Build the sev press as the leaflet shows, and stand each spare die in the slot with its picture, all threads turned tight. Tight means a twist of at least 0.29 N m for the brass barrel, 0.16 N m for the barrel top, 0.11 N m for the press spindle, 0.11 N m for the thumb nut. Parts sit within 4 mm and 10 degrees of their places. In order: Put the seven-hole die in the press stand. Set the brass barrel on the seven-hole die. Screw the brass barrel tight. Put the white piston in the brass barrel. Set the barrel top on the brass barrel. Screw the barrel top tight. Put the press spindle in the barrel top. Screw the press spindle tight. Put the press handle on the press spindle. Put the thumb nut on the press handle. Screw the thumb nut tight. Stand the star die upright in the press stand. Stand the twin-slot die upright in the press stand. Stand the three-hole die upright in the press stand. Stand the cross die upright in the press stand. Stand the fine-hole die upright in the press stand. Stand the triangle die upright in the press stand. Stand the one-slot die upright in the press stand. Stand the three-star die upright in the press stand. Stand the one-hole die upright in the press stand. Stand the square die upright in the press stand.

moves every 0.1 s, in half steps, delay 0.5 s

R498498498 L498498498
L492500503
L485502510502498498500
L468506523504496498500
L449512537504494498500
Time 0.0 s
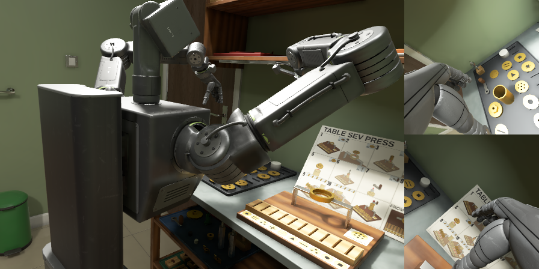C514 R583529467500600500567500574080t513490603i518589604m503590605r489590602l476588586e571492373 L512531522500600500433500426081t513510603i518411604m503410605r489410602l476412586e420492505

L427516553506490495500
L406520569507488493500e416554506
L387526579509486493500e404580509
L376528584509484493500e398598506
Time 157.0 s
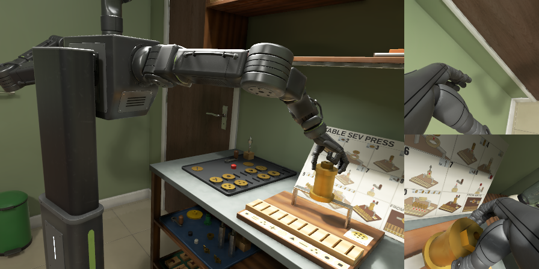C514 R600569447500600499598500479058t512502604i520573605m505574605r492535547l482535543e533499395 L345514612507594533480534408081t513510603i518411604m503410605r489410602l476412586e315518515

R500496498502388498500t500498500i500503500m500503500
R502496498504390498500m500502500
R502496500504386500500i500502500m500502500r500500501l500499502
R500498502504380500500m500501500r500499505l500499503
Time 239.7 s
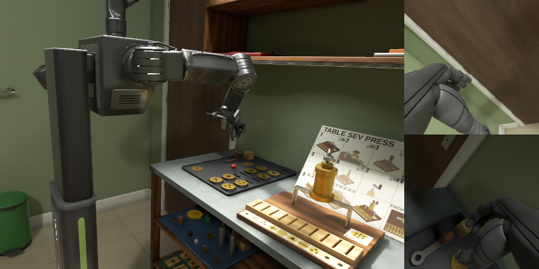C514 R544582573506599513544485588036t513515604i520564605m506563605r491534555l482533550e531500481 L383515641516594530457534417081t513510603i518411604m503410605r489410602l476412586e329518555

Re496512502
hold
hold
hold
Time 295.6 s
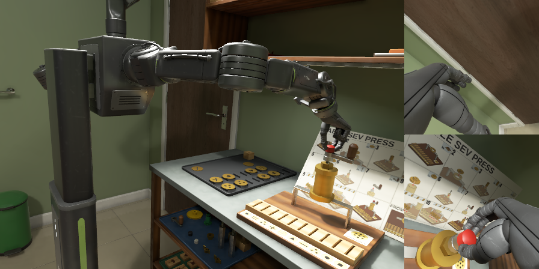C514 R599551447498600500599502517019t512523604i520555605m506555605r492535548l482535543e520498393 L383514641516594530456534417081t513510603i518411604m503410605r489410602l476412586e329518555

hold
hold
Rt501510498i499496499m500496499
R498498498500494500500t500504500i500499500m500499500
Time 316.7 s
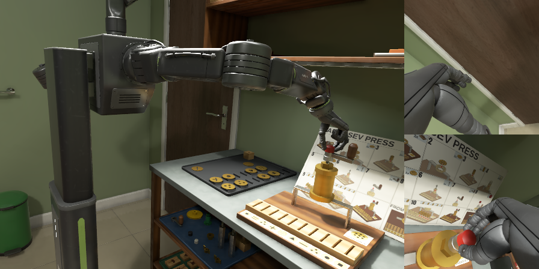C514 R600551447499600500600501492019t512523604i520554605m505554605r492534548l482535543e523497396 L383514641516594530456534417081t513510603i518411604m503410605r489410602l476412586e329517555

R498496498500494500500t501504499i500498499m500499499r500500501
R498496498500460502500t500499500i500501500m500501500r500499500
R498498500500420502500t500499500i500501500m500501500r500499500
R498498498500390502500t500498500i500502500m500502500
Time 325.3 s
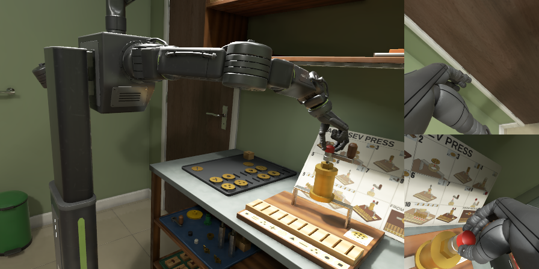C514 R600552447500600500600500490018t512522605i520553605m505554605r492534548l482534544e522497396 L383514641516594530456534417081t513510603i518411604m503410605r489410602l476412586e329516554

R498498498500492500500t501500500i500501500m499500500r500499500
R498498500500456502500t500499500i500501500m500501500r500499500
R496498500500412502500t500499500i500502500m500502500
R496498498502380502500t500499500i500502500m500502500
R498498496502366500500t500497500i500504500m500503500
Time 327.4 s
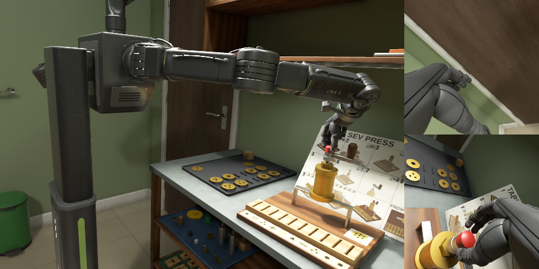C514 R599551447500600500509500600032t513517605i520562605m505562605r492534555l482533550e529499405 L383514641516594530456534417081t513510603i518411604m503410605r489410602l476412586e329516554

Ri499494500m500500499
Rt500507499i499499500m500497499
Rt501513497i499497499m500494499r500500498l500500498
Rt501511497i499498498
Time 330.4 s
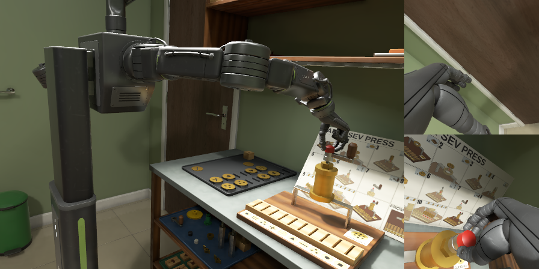C514 R600552447498600499598502519023t512519605i520555605m505556605r492534547l482534543e521497394 L383514641516594530456534417081t513510603i518411604m503410605r489410602l476412586e329516554

R500494504506406499500e549502568
R498496504506448497500r499501503l501500503
R496498502502480498500
R496498498l500500501
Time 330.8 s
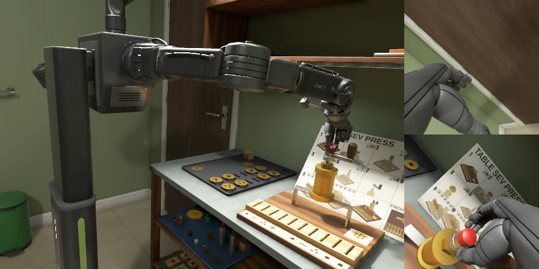C514 R599552446498600498558503581032t512517605i520561605m505562605r492534550l482533546e521498394 L383514641516594530456534417081t513510603i518411604m503410605r489410602l476412586e329516554

Rl500500501
hold
hold
Rt500506500i500496500m500495500
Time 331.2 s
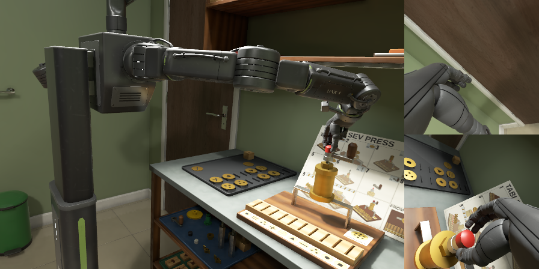C514 R600552447500600500512500599032t512517605i520562605m505562605r492534555l482532549e529499405 L383514641516594530456534417081t513510603i518411604m503410605r489410602l476412586e329516554

hold
Rt500505500i500496500m500495500
Rt500500499i500496500m500495500
Rt500499500i500496500m500495500
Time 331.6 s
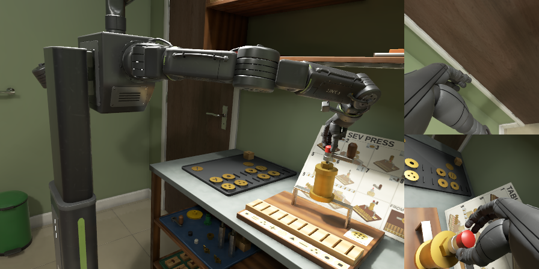C514 R599551447500600500510500599032t512517605i520562605m505562605r491534556l482532550e529498405 L383514641516594530456534417081t513510603i518411604m503410605r489410602l476412586e329516554

Ri500496500m500500499
Ri500495500m500501499
Ri500495500
Rt501506499i499499500m500497500r500500499l500500499
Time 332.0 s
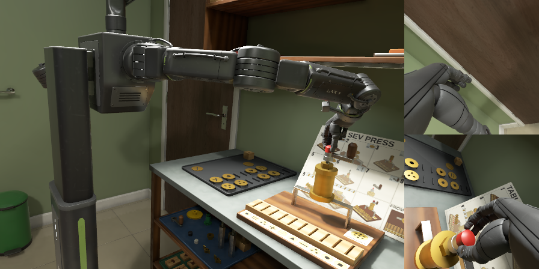C514 R599551447500600500510500599023t512521605i520558605m505557605r491534556l482532550e529498405 L383514641516594530456534417081t513510603i518411604m503410605r489410602l476412586e329516554

Rt501510498i499498499m500495499r500500497l500500498
R498498498500522500500t501507498l501500498
R500500498498564500500t500507499i499496499l501500498
R500500498498602500500t500508498i499495498m500495498r500500498l501501498
R498498498500624498500t500509498r500500498
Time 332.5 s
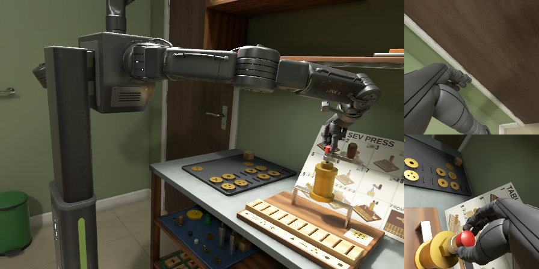C514 R599551447500600500510500599022t512519605i521553606m505556605r491534556l482532550e529498405 L383514641516594530456534417081t513510603i518411604m503410605r489410602l476412586e329516554

R498498498502632496500t501510497i499494498r500500498l500500498
R500498500502634496500t502511497m500494498r500500498l500500498
R500498500502634496500t502512497i499493498m500493498r500500498
R500498500502634496500t502511497r500500498l500501498
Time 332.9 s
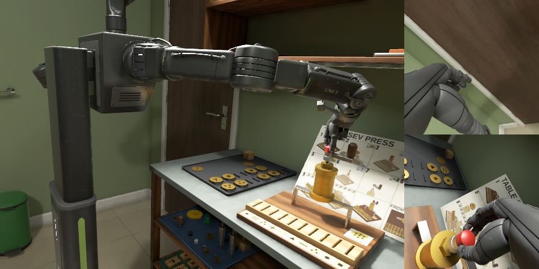C514 R600552447499600498530502596020t512521604i520554605m505554605r491534553l483533548e527498402 L383514641516594530456534417081t513510603i518411604m503410605r489410602l476412586e329516554

R502496500501612494500r500501498
R502496500499572494500m499492497r500501498
hold
hold
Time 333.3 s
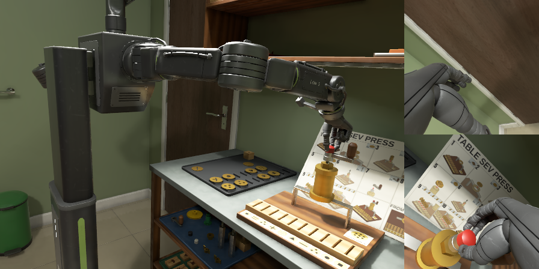C514 R599552447498600498586503550019t512523604i520554605m505555605r491534550l482533545e520498393 L383514641516594530456534417081t513510603i518411604m503410605r489410602l476412586e329516554

Rt502509498i499497499m500496498r500501499l500501499
hold
hold
Rm500496499
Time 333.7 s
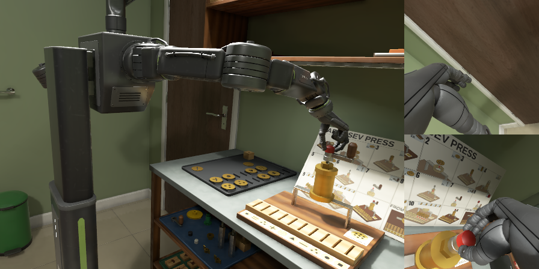C514 R600552447500600500600500495019t512522604i520553605m505554605r492535548l482534544e522498395 L383514641516594530456534417081t513510603i518411604m503410605r489410602l476412586e329516554

Rt501505499i500498499m500498499
Rt500499500i500499500m500499500
R498498500500478502500i500501500m500501500
R496498500500438502500t500499500i500502500m500502500
R496500498500400502500t500499500i500503500m500503500
R496498496502378500500t500497500i500503500m500503500
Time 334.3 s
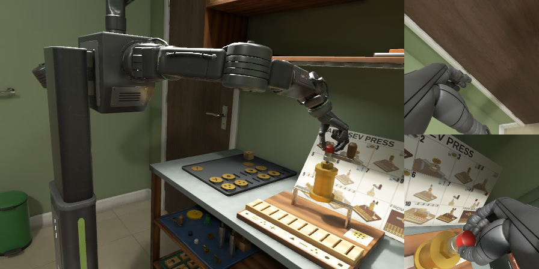C514 R600552447500600499600500493019t512521604i520553605m505554605r492536547l482535543e523498396 L383514641516594530456534417081t513510603i518411604m503410605r489410602l476412586e329516554

R498498496502372500500i500504500m500504500r500500501
R500496496504370500500t501498500i500504500m500504500r500498502l500499501e518498518
R502496498504370500500i500504500r500498505l500498505
R502496500504368500500r500500504l500499503e553500565
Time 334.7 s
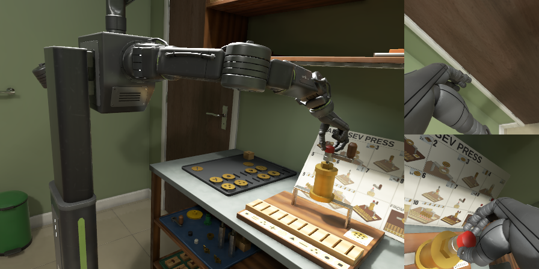C514 R600552447499600499599501512023t512519604i520555605m505556605r492536547l482535543e522498395 L383514641516594530456534417081t513510603i518411604m503410605r489410602l476412586e329516554

R500496504506390497500r500500503
R498494504506428497500r500500502l501500501
Rm501501500
Rr500500502
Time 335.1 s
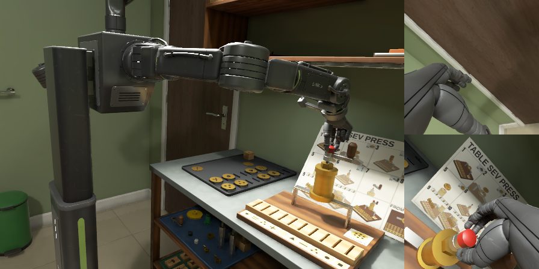C514 R599552446498600498566503575030t512517604i520559605m505560605r492534549l482534544e521498394 L383514641516594530456534417081t513510603i518411604m503410605r489410602l476412586e329516554

R496498498l500500501
Rr500500502l500500501
Rt500503500i499498500m500497500l500500503
Rt500505500i499496500m500495500
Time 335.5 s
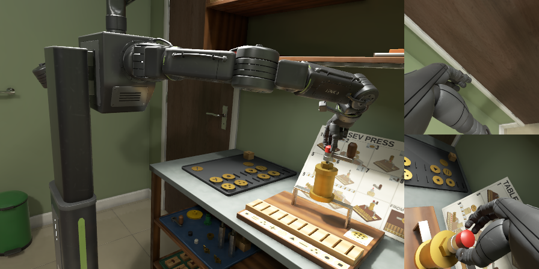C514 R600552447499600500516500599032t512517604i520561605m505561605r492534553l482533547e528498403 L383514641516594530456534417081t513510603i518411604m503410605r489410602l476412586e329516554

hold
Rt500504500i500497500m500495500
Rt500499500i500497500m500495500
Ri500497500m500495500
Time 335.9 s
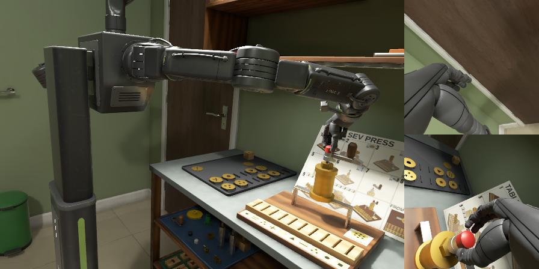C514 R599551447500600500513500599032t512517604i520561605m506562605r492534555l482533548e529499405 L383514641516594530456534417081t513510603i518411604m503410605r489410602l476412586e329516554

Ri500497501m499500500
Ri500497501m500501500
Ri500496500
Ri500493500
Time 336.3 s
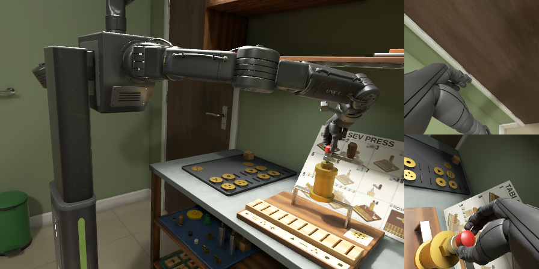C514 R600552447500600500513500599023t512520605i520557605m506556605r492534555l482533550e529499405 L383514641516594530456534417081t513510603i518411604m503410605r489410602l476412586e329516554

Rt500505499i500497499m500497499
Rt501510498i499495498m499495498r500500498l500500498
R498500496500508500500t501512498i499494497m499494498
R498500496500542500500t501510498m500496499r500500497l501500498
R498498496498580500500l501500498
R498498498498610498500r500500498
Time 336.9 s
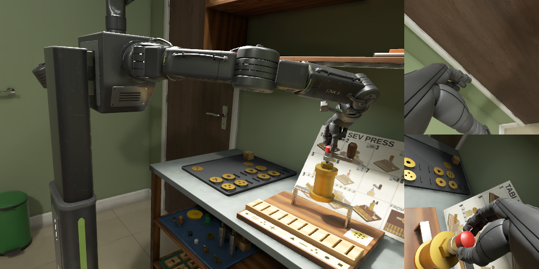C514 R600551447500600500513500599023t512518604i520553606m506555606r492534555l482533550e529499405 L383514641516594530456534417081t513510603i518411604m503410605r489410602l476412586e329516554

R498498498500624498500t502510498i499492498m500495498r500500498l500500498
R498498500502628496500t502511498m500494498r500500498l500500498
R498498500502628496500t503512497i498491497m499493497r500500498
R500498500502628496500r500500498l500500498
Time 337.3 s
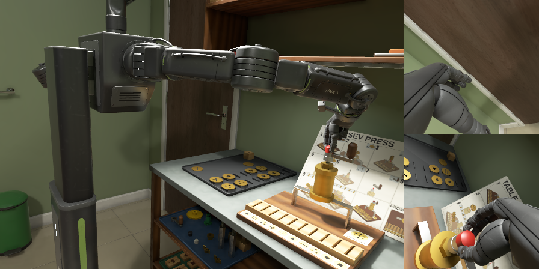C514 R600552447499600499525501597019t512521604i520553605m505553605r492534553l482533548e528498403 L383514641516594530456534417081t513510603i518411604m503410605r489410602l476412586e329516554

R500498500501622494500r500500498
R500496498501590494500r500501498l500501498e518492520 Le500502500
hold
hold
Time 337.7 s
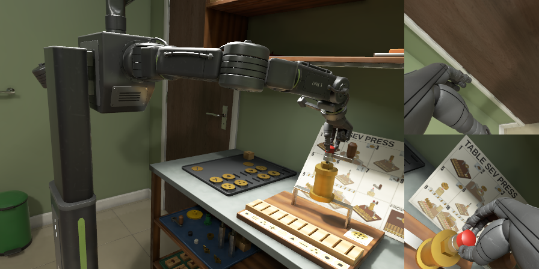C514 R600552447498600498581503558018t511522604i521553606m506554605r492534551l482533546e521498394 L383514641516594530457534417081t513510603i518411604m503410605r489410602l476412586e329516554

Rt503510498i499492498m500495498r499501499l500501499
Rt503508498i499494498m500496498
hold
Rr500501499
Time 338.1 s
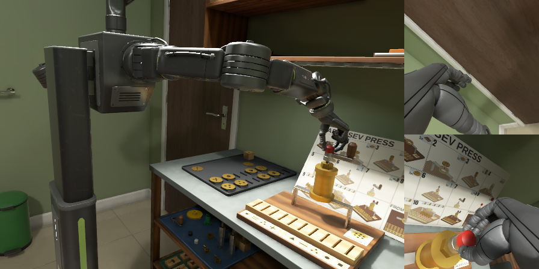C514 R600552447500600500600500500018t511522604i520552605m505553605r492534548l482534544e522498394 L383514641516594530456534417081t513510603i518411604m503410605r489410602l476412586e329516554

hold
R496494500
hold
hold
hold
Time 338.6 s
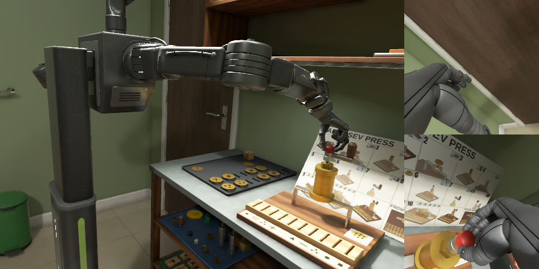C514 R600552447500600500600500496019t512521604i520552605m505553605r491536547l482535542e522497395 L383514641516594530456534417081t513510603i518411604m503410605r489410602l476412586e329516554

Rt501504499i499497499m500498499
R496494500500494500500t500501500i500500501m500499500
R494496501500456500500t500499500i500501500m500501500
R494496501500412502500t500498500i500501500m500502500
R494498499500380502500t500498500i500502499m500502499
R496498496500366500500t500497500i500502499m500502499
R498496496502364498500t500497500i500507499m500505499r500499503l500499503
R500496498504368498500t501499500i499507500m501505500
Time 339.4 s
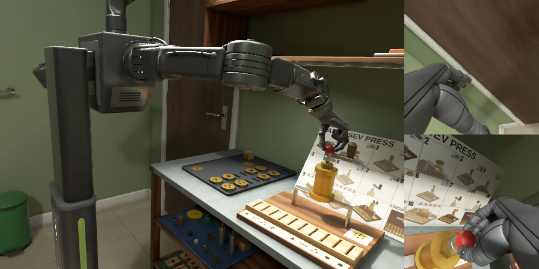C514 R600552447500600500600500498021t512520604i520554606m505554605r492536547l482535542e522497395 L383514641516594530456534417081t513510603i518411604m503410605r489410602l476412586e329516554

R500494502506404495500i499505500r500498506l500498505
R500494504506446497500i500501500m501501500r500499503l500499502
Ri500499500l500500501
Rm500499500r500500502l501500501
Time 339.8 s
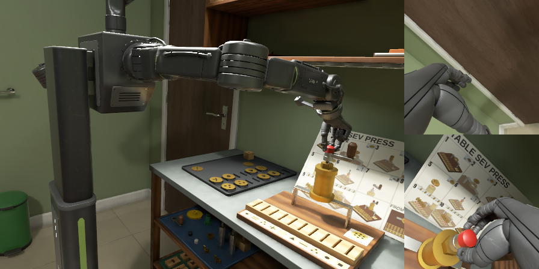C514 R599552447498600498580503560027t512518604i521557605m504559605r492536547l482535543e520497393 L383514641516594530456534417081t513510603i518411604m503410605r489410602l476412586e329516554

hold
hold
Rt500504500i500496500m500496500r500500502l500500502
hold
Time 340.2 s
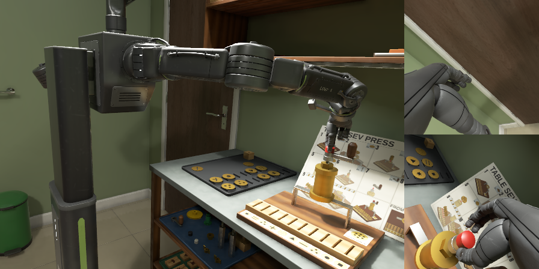C514 R599551447500600500541500591033t513517604i520562605m505562605r492534552l481533547e524498397 L383514641516594530456534417081t513510603i518411604m503410605r489410602l476412586e329516554

Rt500504500i500496500m500496500
Rt500503500i500496500m500496500
Rt500498500i500496500m500496500
Rt500498500i500496500m500496500
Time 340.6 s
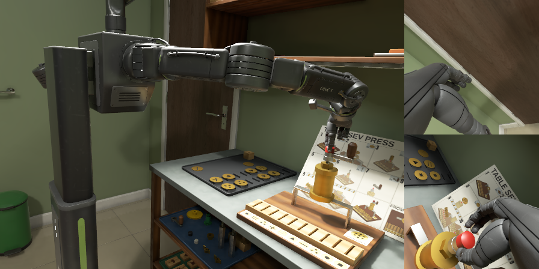C514 R599551447500600500540500592031t513517604i520561605m505561605r492534554l482533548e524498398 L383514641516594530456534417081t513510603i518411604m503410605r489410602l476412586e329516554

Ri500496500m500501500
Ri500496500
Rt500501500i499500500m500499500
Rt501511498i499496498m500494498r500500499
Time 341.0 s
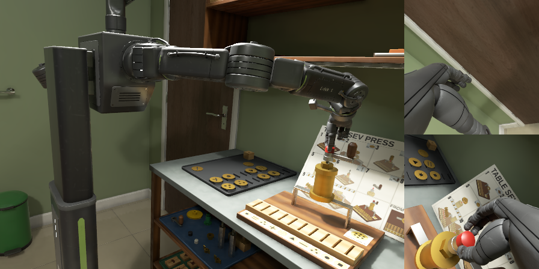C514 R599551447500600500540500592023t513521604i520556605m505556605r492534555l482533550e524498398 L383514641516594530456534417081t513510603i518411604m503410605r489410602l476412586e329516554

Rt501516496i499493497m499491497r500500497l501500498
Rt501516496
R498500498500518500500t501518495i499491498m499491497
R500500498500550500500t501521494i498490497m500489496r500500498l500500498
R500500498500578500500t501521493r500500498
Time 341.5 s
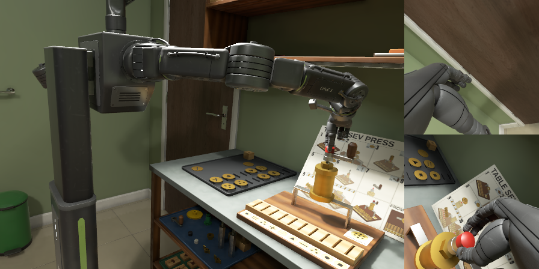C514 R599551447500600500540500592023t513519604i520553605m505556605r492534555l482533550e524498398 L383514641516594530456534417081t513510603i518411604m503410605r489410602l476412586e329516554

R500500498500594498500t502524492i498487496m500487495r500500498l500500498
R500502498500600498500t502526490i498486495m499485494r500500498l500501498
R500502496500602498500t503529488i498484494m499483492r500500498
R502500496502586498500r500501498l500501498
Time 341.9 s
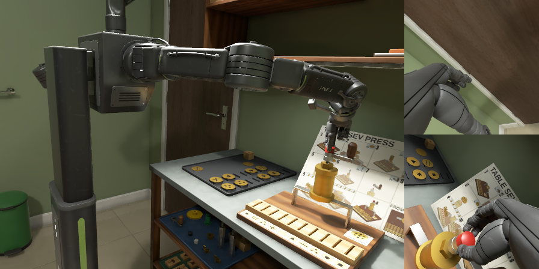C514 R599551447499600500545500589018t513522604i520552605m505554605r492534552l482533548e524498398 L383514641516594530456534417081t513510603i518411604m503410605r489410602l476412586e329516554

R502500496502556498500
Rm500482492r500501499
hold
hold
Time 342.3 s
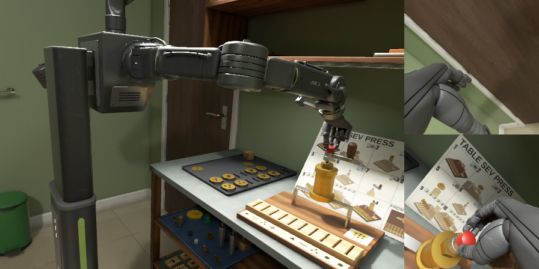C514 R599551447499600499583501555017t512523604i520552605m505555605r492534550l482534545e520498393 L383515641516594530457534417081t513510603i518411604m503410605r489410602l476412586e329516554

Rt503529487r500501499l500501499
Rt502523492i496489496m497486494
Rt501508498i498496499m498495498l500499500
Rt500499500i500501500m500501500r500499501l500499501
